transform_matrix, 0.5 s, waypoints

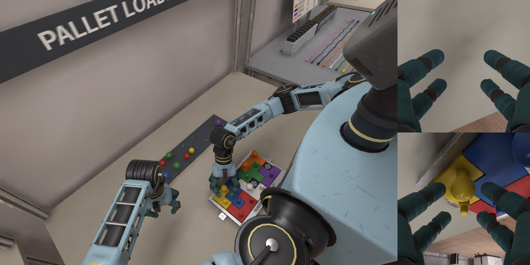R 287 58 919, -29 30 -91, -72 -70 0, 35, tips 19 -26 131, 19 25 131, -19 23 131, -19 -23 131. L 375 264 1009, 0 0 -100, -58 -81 0, 40, tips 18 28 131, 19 -28 131, -19 -28 131, -19 28 131. Base. Camera 92 326 1651, 49 -43 -76, -73 -68 -8
right matrix: 0.633 -0.716 -0.293 0.287 -0.649 -0.698 0.302 0.058 -0.421 -0.001 -0.907 0.919; gripper: 0.035; thumb: 0.019 -0.026 0.131; index: 0.019 0.025 0.131; middle: -0.019 0.023 0.131; ring: -0.019 -0.023 0.131
left matrix: 0.812 -0.584 0.002 0.375 -0.584 -0.812 0.001 0.264 0.001 -0.001 -1.000 1.009; gripper: 0.040; thumb: 0.018 0.028 0.131; index: 0.019 -0.028 0.131; middle: -0.019 -0.028 0.131; ring: -0.019 0.028 0.131
base: 0.000 0.000 0.000

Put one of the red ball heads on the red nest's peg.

right matrix: 0.565 -0.783 -0.261 0.335 -0.710 -0.622 0.329 0.053 -0.420 -0.001 -0.908 0.963; thumb: 0.019 -0.025 0.132; index: 0.019 0.026 0.131; middle: -0.019 0.025 0.131; ring: -0.019 -0.026 0.131
left matrix: 0.812 -0.584 0.001 0.375 -0.584 -0.812 0.001 0.264 0.000 -0.002 -1.000 1.009
